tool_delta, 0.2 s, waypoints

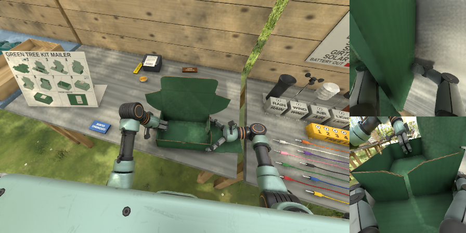R 155 627 317, -98 19 9, 11 14 98, 126, tips 0 -91 135, 12 93 134, -12 95 133. L -70 638 353, 40 90 19, -91 37 19, 9, tips 0 14 127, 12 -12 128, -12 -12 128. Base. Head 7 56. Camera 661, 0 83 56, 100 0 0

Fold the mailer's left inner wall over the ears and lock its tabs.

R498500502500500501500t500505503i500498502m500495503 L503503510497501500491t500489494i500507498m500507497 B500500500 E499500
